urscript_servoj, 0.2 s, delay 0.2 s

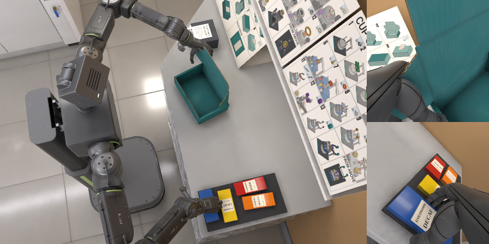R joints 87 95 -119 126 35 -38 59, 394 -379 21, 0 1 -100, 100 -1 0, 63, tips 13 1 104, 18 76 105, 3 77 105, -11 78 102, -23 77 91. L joints 65 68 -69 115 64 -52 58, 525 219 137, 0 -37 -93, -100 0 0, 66, tips 13 0 104, 17 -79 105, 3 -79 105, -11 -80 102, -23 -79 90. Torso joints 766. Base. Camera 261 -554 1534, 8 34 -94, 97 -25 -1
servoj([1.5189, 1.6584, -2.0779, 2.1964, 0.6153, -0.6645, 1.0289]) # right
rq_move(57) # right
set_thumb([0.013, 0.001, 0.104]) # right
set_index([0.018, 0.076, 0.105]) # right
set_middle([0.003, 0.077, 0.105]) # right
set_ring([-0.011, 0.078, 0.102]) # right
set_little([-0.023, 0.077, 0.091]) # right
servoj([1.1309, 1.1857, -1.2115, 2.0091, 1.1210, -0.9006, 1.0119]) # left
rq_move(46) # left
set_thumb([0.013, 0.000, 0.104]) # left
set_index([0.017, -0.079, 0.105]) # left
set_middle([0.003, -0.079, 0.105]) # left
set_ring([-0.011, -0.080, 0.102]) # left
set_little([-0.023, -0.079, 0.090]) # left
set_torso([0.766])
set_base([0.000, 0.000, 0.0000])

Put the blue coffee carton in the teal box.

servoj([1.5238, 1.6648, -2.0663, 2.2025, 0.6376, -0.6740, 1.0095]) # right
rq_move(138) # right
set_thumb([0.013, 0.013, 0.104]) # right
set_index([0.017, 0.069, 0.105]) # right
set_middle([0.003, 0.073, 0.105]) # right
set_ring([-0.011, 0.068, 0.102]) # right
set_little([-0.023, 0.069, 0.092]) # right
servoj([1.1814, 1.0886, -1.2569, 1.9679, 1.1166, -0.9169, 1.0063]) # left
rq_move(44) # left
set_thumb([0.013, 0.001, 0.105]) # left
set_index([0.017, -0.078, 0.105]) # left
set_little([-0.024, -0.081, 0.090]) # left
set_torso([0.765])
